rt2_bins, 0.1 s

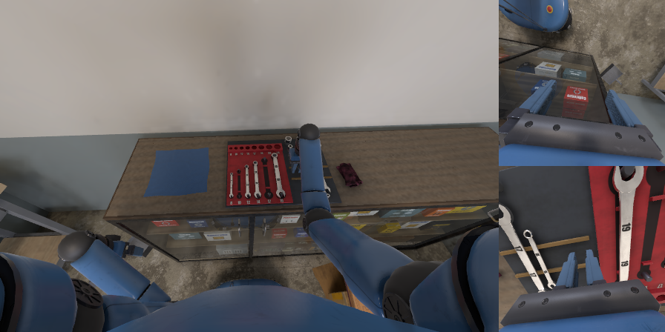R 596 -245 1054, 0 0 -100, 0 100 0, 19. L 278 450 1003, 12 0 -99, 0 100 0, 94. Base. Camera 104 -3 1743, 60 -3 -80, -5 -100 0

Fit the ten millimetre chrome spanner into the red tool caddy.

0 130 109 129 128 128 128 204 128 128 128 128 128 128 0 128 128 128
